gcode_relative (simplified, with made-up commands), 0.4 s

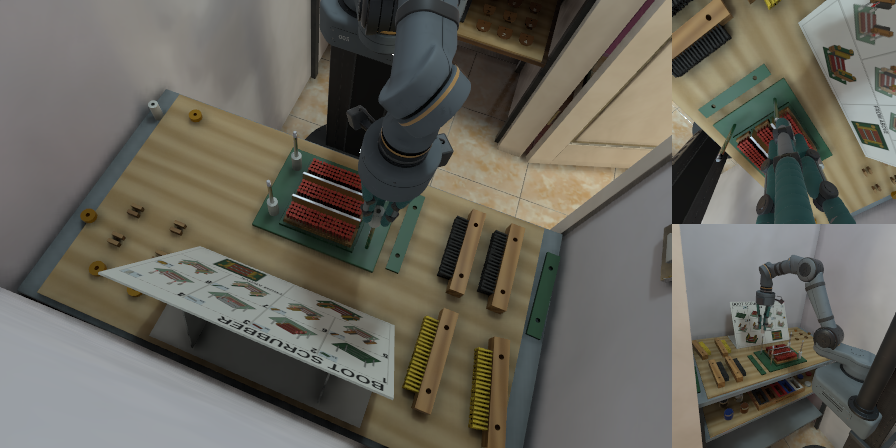R 562 189 202, 0 -2 -100, 99 16 -1, 19. Base. Camera 887 205 838, -40 -11 -91, -37 93 5

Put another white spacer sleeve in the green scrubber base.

G91 G1 X-0.2 Y-0.1 Z-6.7 A-0.2 B-0.2 C-0.1 S0.4
